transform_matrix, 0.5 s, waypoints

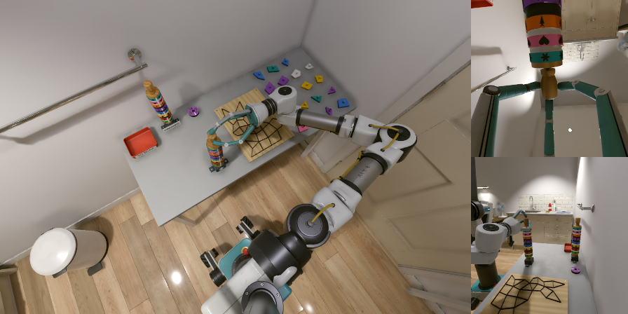R 463 -198 1064, 17 98 2, -82 13 56, 28, tips 0 -24 199, 19 12 199, -14 7 197. Camera 164 -47 1718, 27 -23 -93, -64 -77 0
matrix: -0.551 -0.816 0.172 0.463 0.114 0.131 0.985 -0.198 -0.826 0.563 0.021 1.064; gripper: 0.028; thumb: 0.000 -0.024 0.199; index: 0.019 0.012 0.199; middle: -0.014 0.007 0.197

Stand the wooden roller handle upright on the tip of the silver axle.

matrix: -0.413 -0.901 0.130 0.463 -0.486 0.339 0.806 -0.196 -0.771 0.270 -0.577 1.063; gripper: 0.062; thumb: 0.000 -0.044 0.199; index: 0.034 0.020 0.199; middle: -0.033 0.019 0.199
